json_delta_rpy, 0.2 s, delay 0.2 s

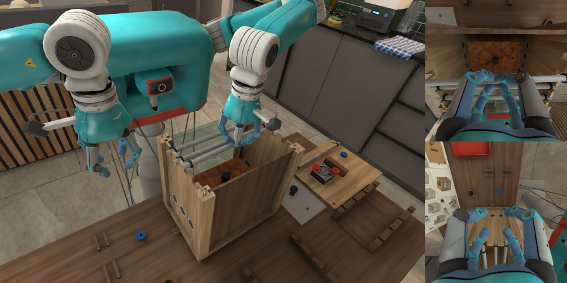R 421 -196 317, 0 -1 -100, -73 69 -1, 43, tips 0 -28 123, 28 0 123, 0 28 123, -28 0 123. L 452 72 282, 0 -1 -100, 73 -68 1, 12, tips 0 12 121, 13 0 121, 0 -13 121, -13 0 122. Base. Camera 769 -221 650, -61 43 -66, 52 85 7

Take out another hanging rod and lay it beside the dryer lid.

{"left": {"position": {"x": -0.6, "y": 1.9, "z": 5.5}, "grip": 0.00}}
